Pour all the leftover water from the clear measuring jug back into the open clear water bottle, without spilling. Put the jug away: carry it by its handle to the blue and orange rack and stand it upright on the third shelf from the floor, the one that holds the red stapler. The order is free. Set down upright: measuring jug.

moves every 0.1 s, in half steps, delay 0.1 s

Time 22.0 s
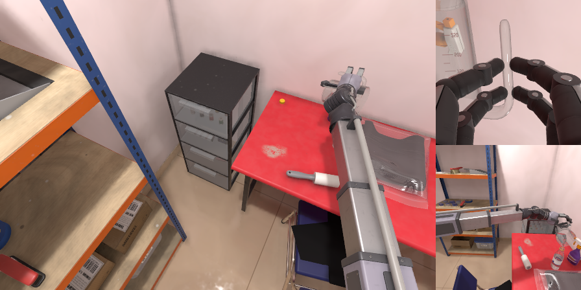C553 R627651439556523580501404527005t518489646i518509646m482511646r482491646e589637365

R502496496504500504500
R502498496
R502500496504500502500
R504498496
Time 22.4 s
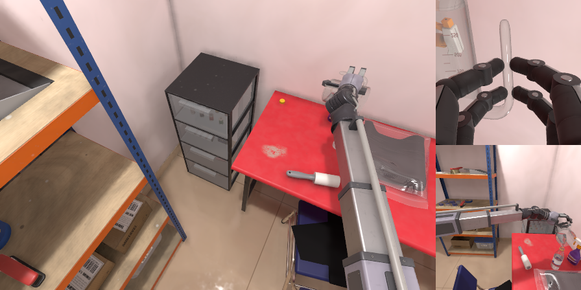C553 R627651438555522580503403525005t518489646i518509646m482511646r482491646e590637364

R504496494504500502500
R502496494
R502496496504502502500
R504498496504502504500
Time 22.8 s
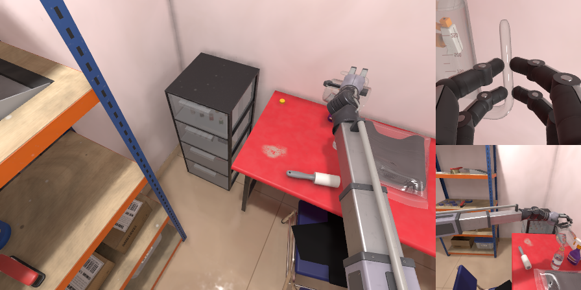C553 R628650437555521581504403523005t518489646i518509646m482511646r482491646e590637363

R504498494504500504500
R504496494504500504500
R504496494504500502500
R504496494504500502500
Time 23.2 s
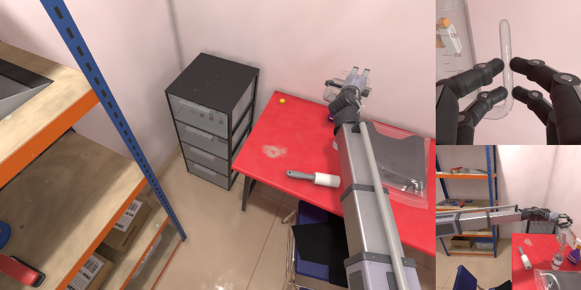C553 R629650437555521581507402520005t518489646i518509646m482511646r482491646e591637362

R506498495504500504500t500509496r500517492
R506498495504500504500
R506498495504500504500
R504496494504500504500
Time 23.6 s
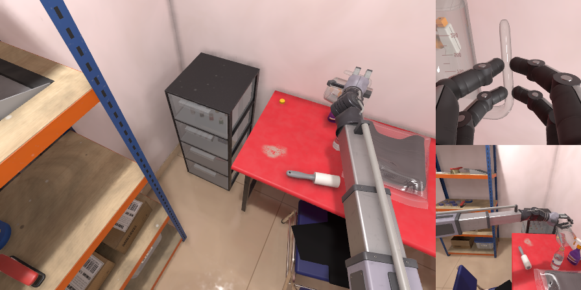C553 R630649435554520582510402518005t518489646i518509646m482511646r482491646e592637361

R506496495506500504500
R507496493506500504500
R509496493505500506500
R509496491505500506500
